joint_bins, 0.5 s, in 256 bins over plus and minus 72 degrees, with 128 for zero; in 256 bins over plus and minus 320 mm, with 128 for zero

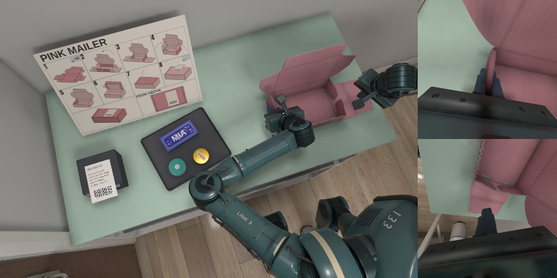R joints 96 36 -93 109 -101 92 -50, 466 -140 111, 24 -13 -96, 82 56 13, 0. L joints 66 37 -83 115 -152 83 -100, 517 118 29, 67 3 -74, 3 -100 -1, 9. Torso joints 373. Base. Camera 188 422 958, 29 -7 -95, -25 -97 0

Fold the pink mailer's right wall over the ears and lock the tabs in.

122 165 130 145 122 94 37 0 127 132 127 136 126 129 130 0 128 128 128 128
